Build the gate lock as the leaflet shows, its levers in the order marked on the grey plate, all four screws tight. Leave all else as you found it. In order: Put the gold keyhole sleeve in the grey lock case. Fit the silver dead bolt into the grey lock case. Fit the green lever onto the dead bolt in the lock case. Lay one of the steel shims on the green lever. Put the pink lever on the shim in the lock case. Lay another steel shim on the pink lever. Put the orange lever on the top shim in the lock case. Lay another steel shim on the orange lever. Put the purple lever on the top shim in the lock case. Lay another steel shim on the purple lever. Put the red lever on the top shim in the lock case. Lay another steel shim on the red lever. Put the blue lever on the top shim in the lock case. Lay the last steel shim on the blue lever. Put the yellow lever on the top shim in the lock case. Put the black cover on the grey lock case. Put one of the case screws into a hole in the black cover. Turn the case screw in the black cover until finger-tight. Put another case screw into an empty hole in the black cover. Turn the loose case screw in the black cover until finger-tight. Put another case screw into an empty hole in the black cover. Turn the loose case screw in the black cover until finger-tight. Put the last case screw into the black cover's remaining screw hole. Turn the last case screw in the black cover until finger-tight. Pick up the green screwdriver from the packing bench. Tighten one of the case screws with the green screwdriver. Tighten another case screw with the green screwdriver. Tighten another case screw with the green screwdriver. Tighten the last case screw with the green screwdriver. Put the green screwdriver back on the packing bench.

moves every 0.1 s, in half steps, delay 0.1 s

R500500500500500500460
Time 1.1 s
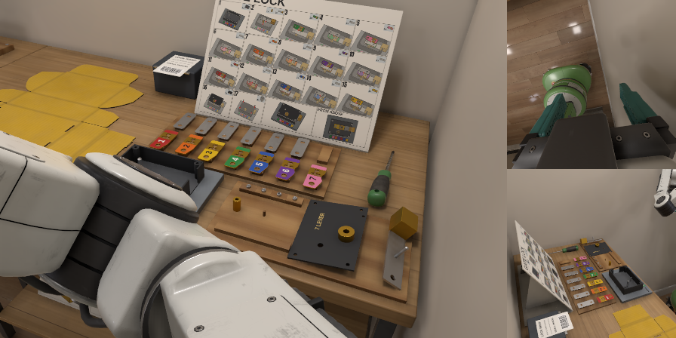C537 R502587237500600500591500458094e476557310

R497500514500500500460e496492517
R489502535500500500460e488478545
R480506566500498500460e477450585
R471510598500498500460e464416621
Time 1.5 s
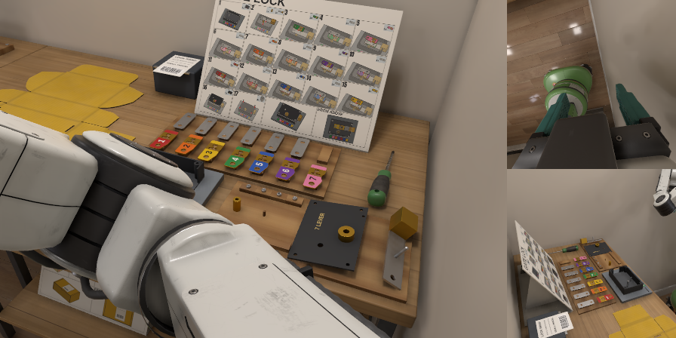C537 R500587242500600500591500458077e475555314

R465512618500498500465e444398633
R461512623e411416618
R459512624499496503500e381438597
R462512625e367446578
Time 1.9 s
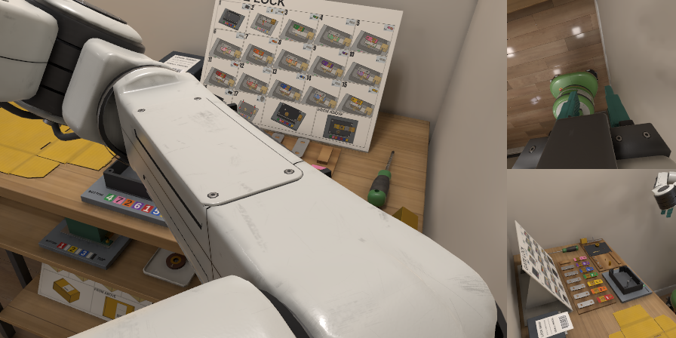C537 R493590266501600500591499459041e463537339

R463512624500498500500e362444562
R462512622500498500500e356456542
R461512623501496502500e359460526
R462512625e371452516
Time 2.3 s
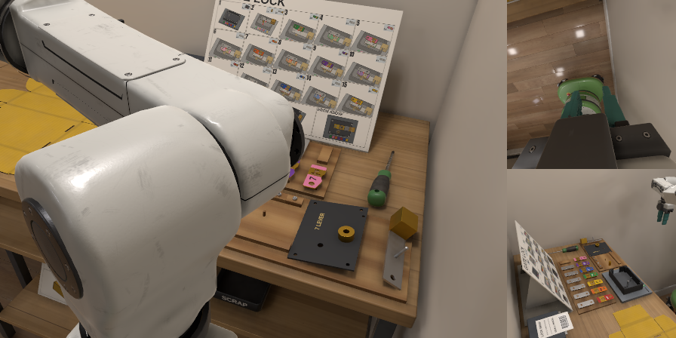C537 R484593296500600500592500462038e426525354

R463512624500498500500e385446508
R462512622500498500500e397450500
R464510616502498499500e413458493
R468510604502498499500e433466490
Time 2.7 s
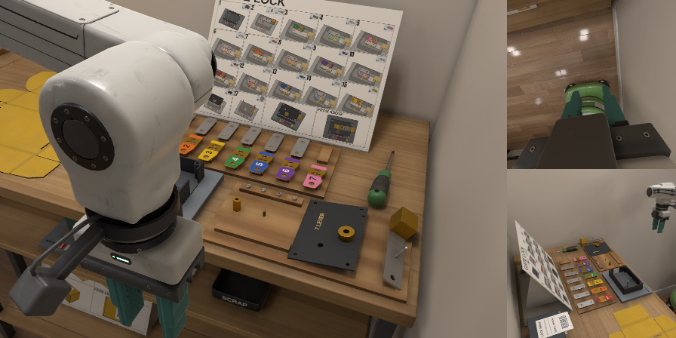C537 R476595321500600500593500463038e403514354

R475508581500498500500
R484504554
R492502529
R497500511
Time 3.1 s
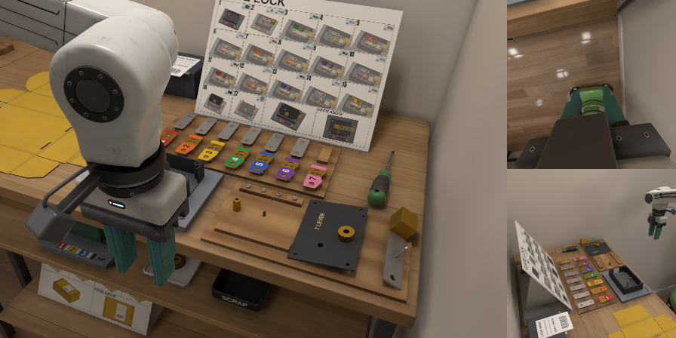C537 R472597334500600499593500464038e397511353

R499500503
hold
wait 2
B503500500
B508500500
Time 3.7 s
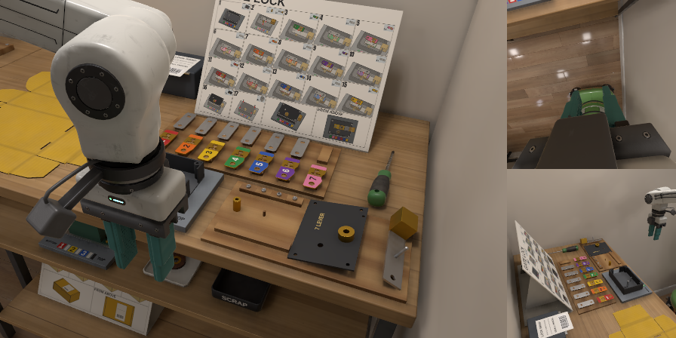C537 R472597335500600500593500464038e396511353

B512501500
B517502500
B521502500
B525501500
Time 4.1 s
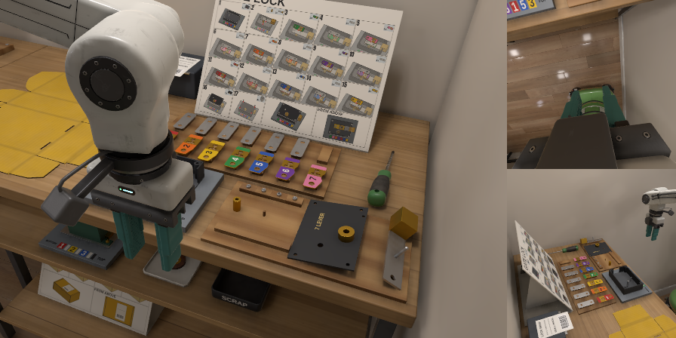C537 R474597340500600500593500464038e399511360

B529501500
B532502500
B534503500
B536503500
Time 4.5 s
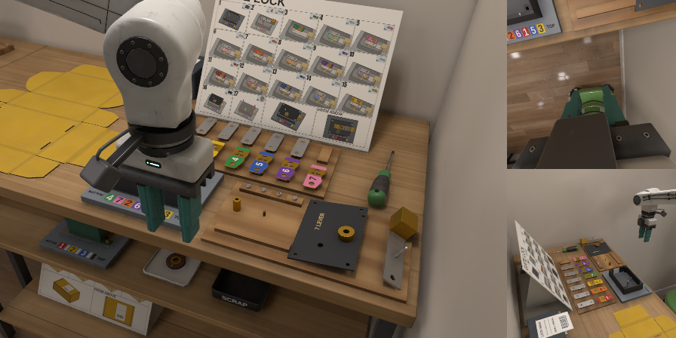C537 R478597351500600500593500464038e402511369

B537502500
B537502500
B537503500
B536503500
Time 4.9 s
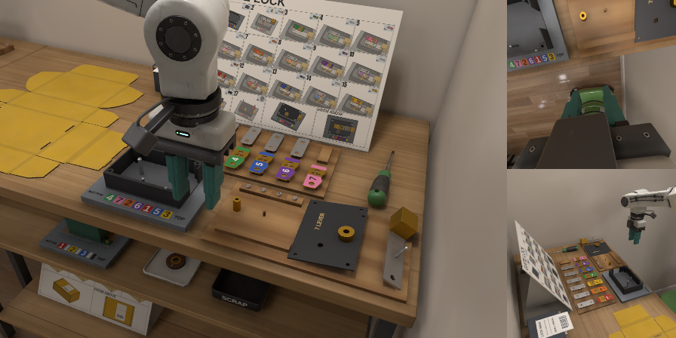C537 R485597368500600500593500464038e410511388

B535502500
B533502500
B530502500
B526502500
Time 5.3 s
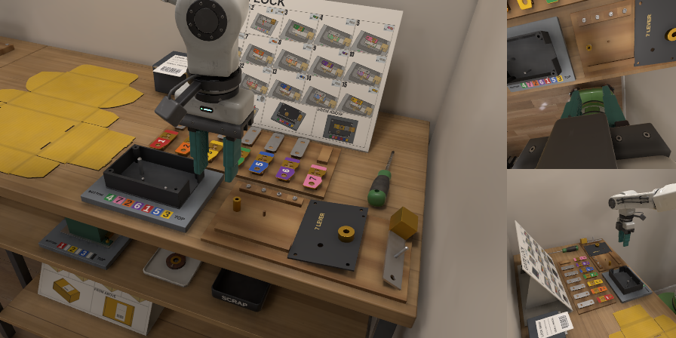C537 R490597381500600500593500464038e414511399

B522501500
B518501500
B514501500
B509501500
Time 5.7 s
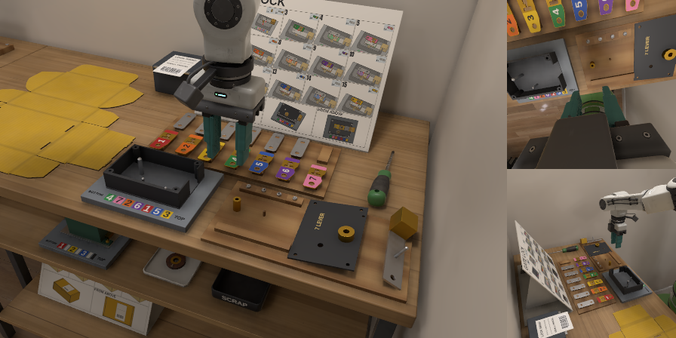C537 R493597390500600500593500464038e417511408

hold
hold
hold
hold
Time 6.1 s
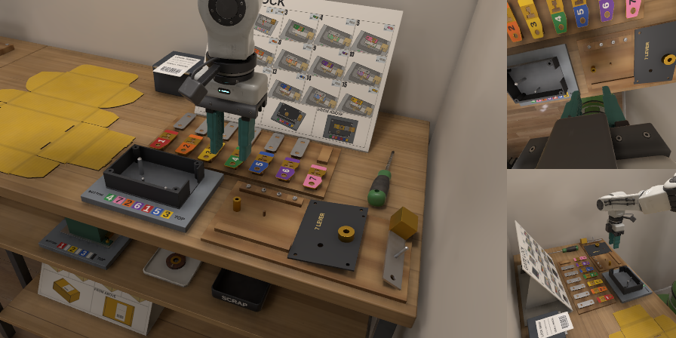C537 R494597393500600500593500464038e418511410

R502512503
R505524509
R506538510
R506544510
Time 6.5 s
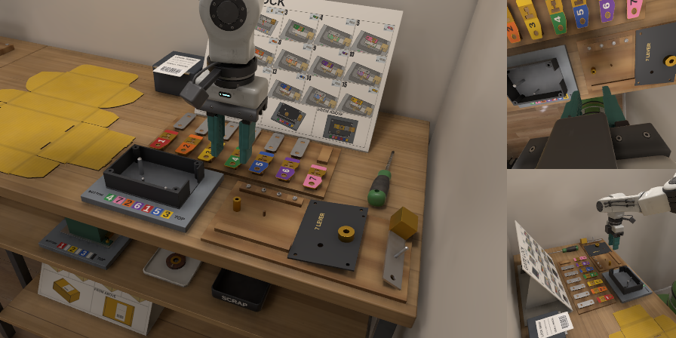C537 R495600394500600500593500464038e419514410

R504536507
R502524503
hold
hold
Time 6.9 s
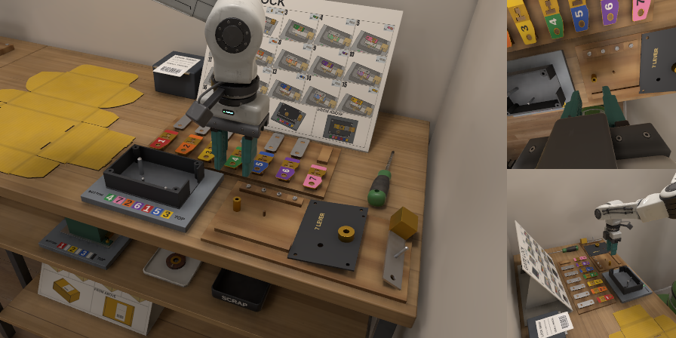C537 R495607395500600500593500464038e420517409

hold
R500500500
R500502500500500500492
R502516499
R504534500e513516499
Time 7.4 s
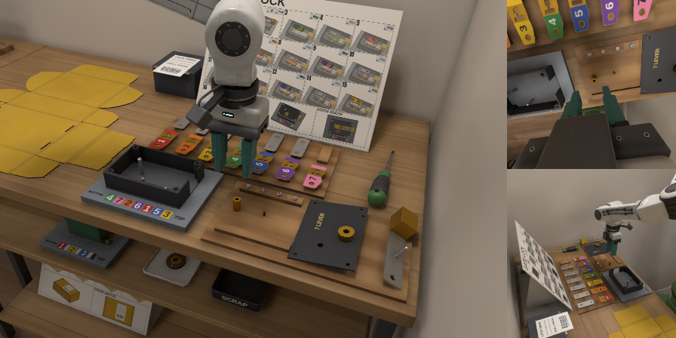C537 R496608395500600500593500464038e420518409

R507548500
R508552502
R506550499500498500500
R504544500
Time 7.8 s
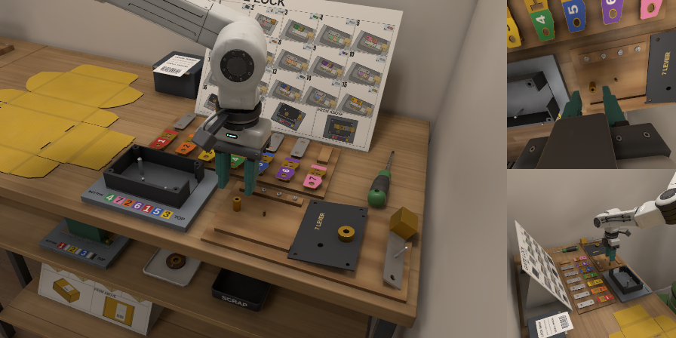C537 R497619395500600500594500465034e424524408

R502534499
R500524500502500499470
R500512500
hold
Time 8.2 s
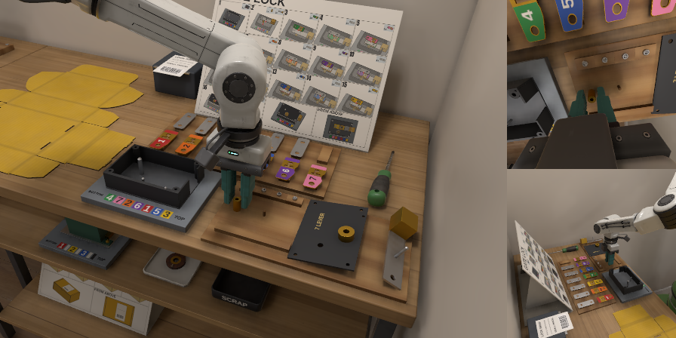C537 R497625395500600500594500465017e425528407

hold
R500496500
R500480500e500484507
R498458501e496470512
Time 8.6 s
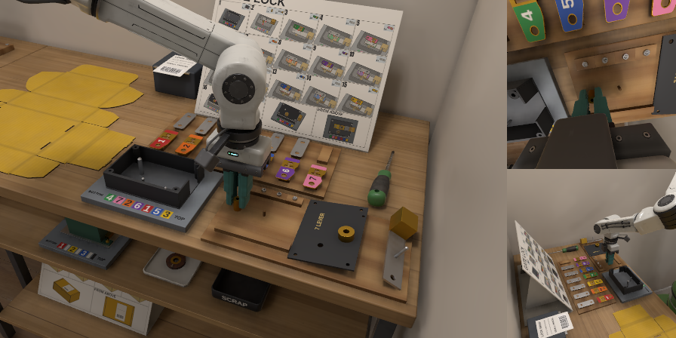C537 R497623395500600500594500465013e424527407

R494430501
R483414503
R449432508
R412464517e416448482
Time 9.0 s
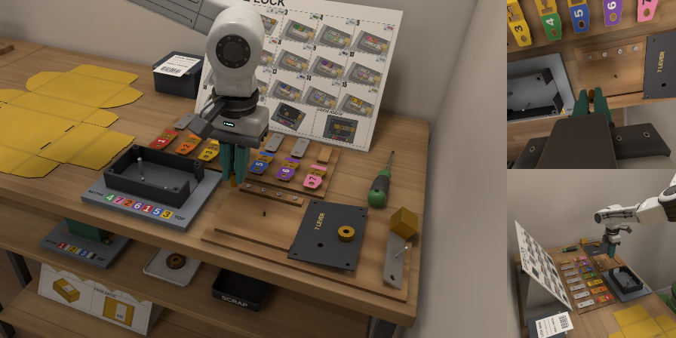C537 R493608396500600501594500465013e417517408

R389486522
R384496525
R384500522
R392502522e412476441
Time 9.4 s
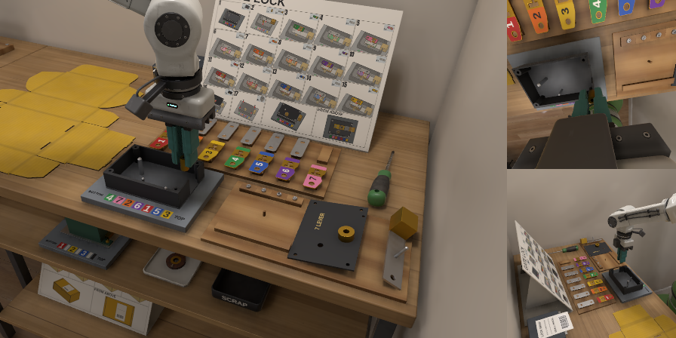C537 R469607401501600500594500465013e396508399

R414512518e429500443
R441524511e455512457
R470530504e483516480
R490526504e501518494
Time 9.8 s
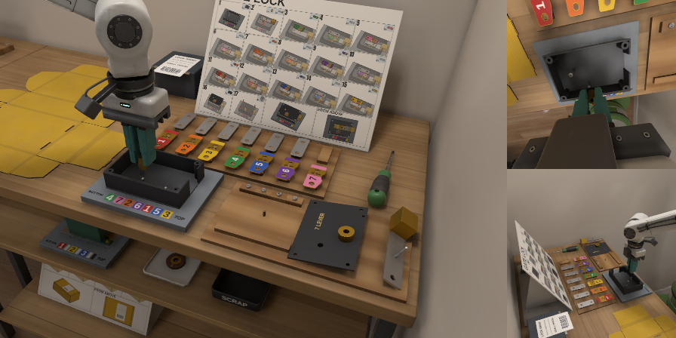C537 R455611404500600500594500465013e385509390

R498516501
hold
hold
hold
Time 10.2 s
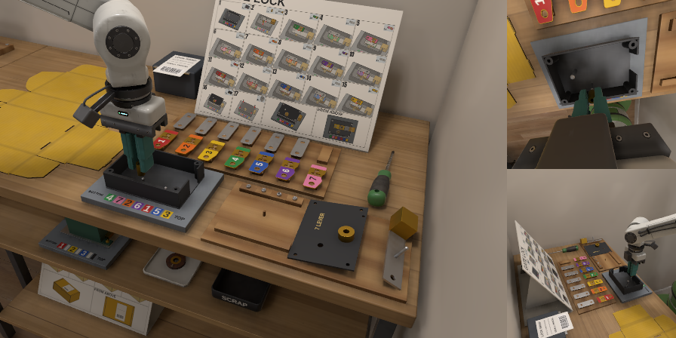C537 R455613404500600500594500465013e386511390

hold
R503504501
R503510501
R503516501
R500516500
R500520500
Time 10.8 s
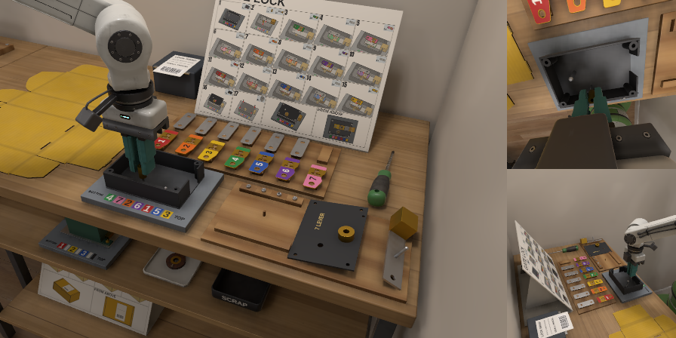C537 R455616404500600500594500465013e386513390

R500522500
R500524500
R500520500500500500511
R500512500
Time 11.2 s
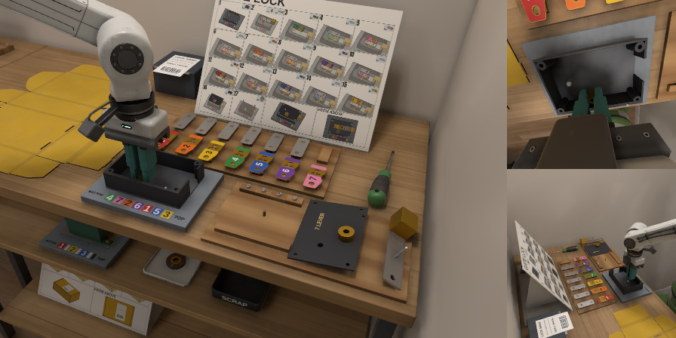C537 R455620404500600500594500465013e387516390

hold
hold
hold
hold
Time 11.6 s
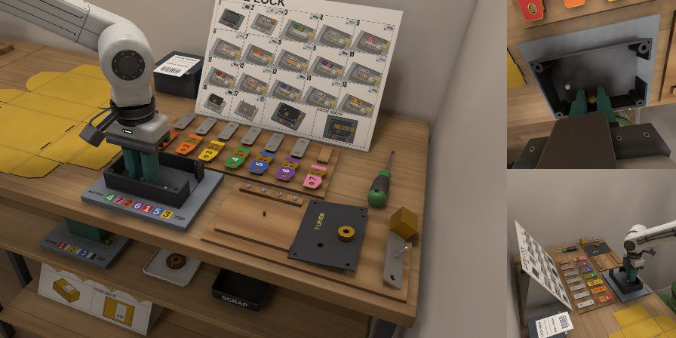C537 R455621404500600500594500465024e388517390

hold
hold
R501478497
R505454497500502500532
R530438496500512500500
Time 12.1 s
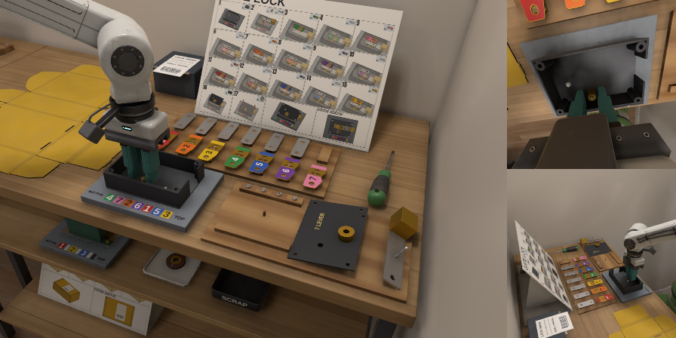C537 R455617404500600500593500464024e387514390

R562438490502526499500e535468542
R594460482502538499500e567488560
R613484477503546498500e595508566
R626498476502550496500e610518564
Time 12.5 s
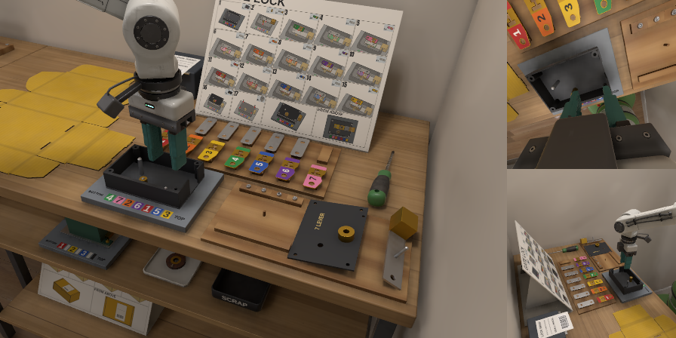C537 R470608401501600501584500446044e394510397

R628500475502552496500e617520557
R626500476502552496500e621518548
R625500474502550496500e625516538
R625500474502550496500e624512529
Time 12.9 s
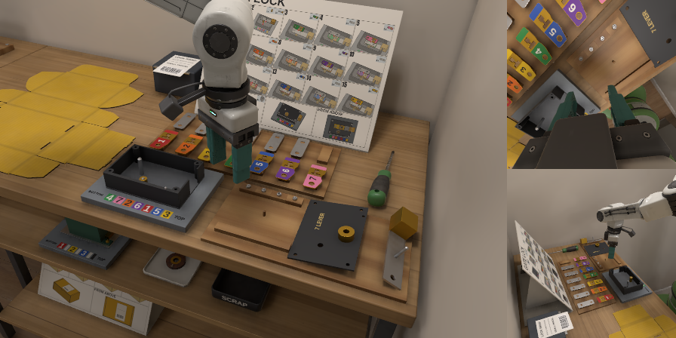C537 R500608396504600502554499416056e425515412

R625500474502552496500e623510520
R626500476502552496500e622508511
R626500476501550494500e619508502
R627498473500550496500e616508494
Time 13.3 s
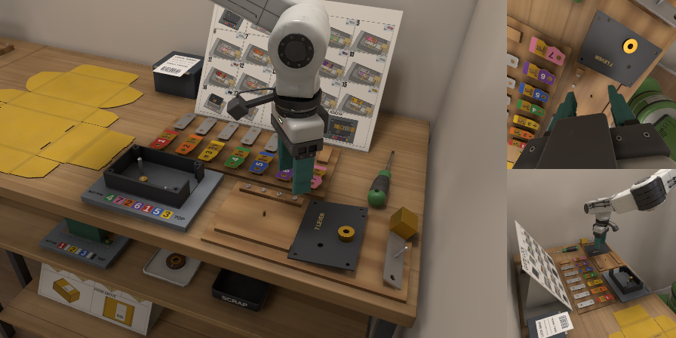C537 R527609390507600501519499402056e451517414

R625498474500550496500e614508486
R625500474500550496500e611508478
R621502475501550494500e604510471
R607512476501544494500e591516465
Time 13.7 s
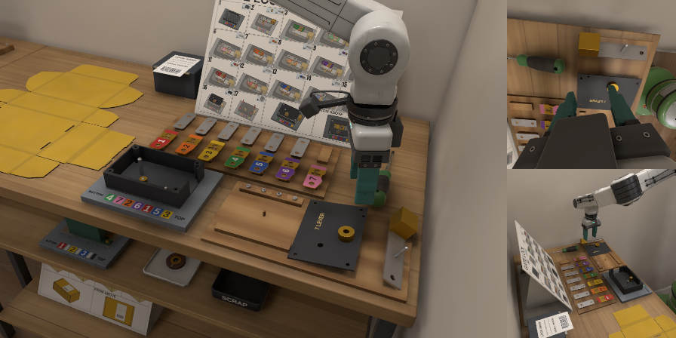C537 R550609385509600498487499401056e470518412

R587522481500536496500e574522464
R551530492501522497500e544522473
R519532500501508497500e517520485
R503520501
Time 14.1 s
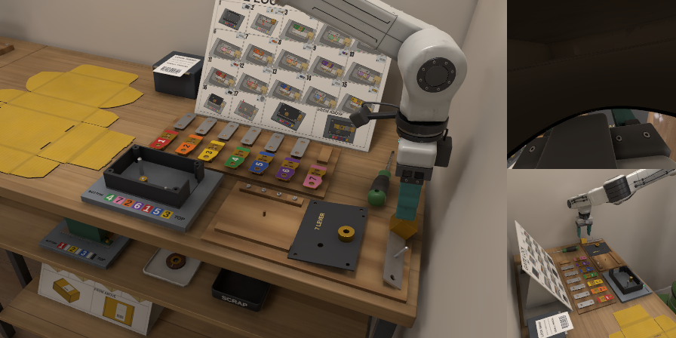C537 R566614382510599496465500406056e486522404

hold
R498500501
hold
hold
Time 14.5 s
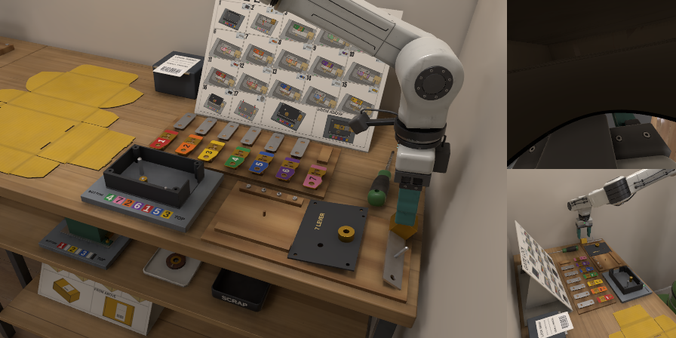C537 R566615382511599495465500406056e486524404

hold
R500512500501500502500
R502526499
R503532498503500501500
R502528499503498501460
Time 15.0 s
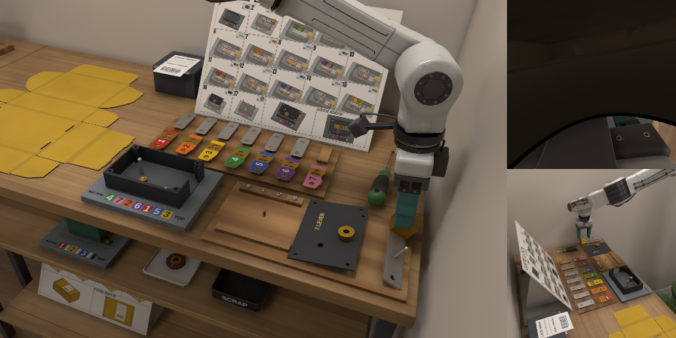C537 R566619382510599496465500406056e488526402

R502516499502498499460
R500506500500500500460
hold
R500498500500500500460
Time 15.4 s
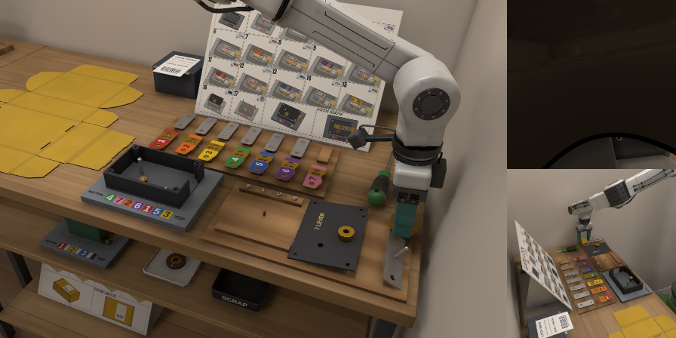C537 R566622382510599497466501406044e488527401

R499498498500500500461
hold
hold
R500494500
R500478500
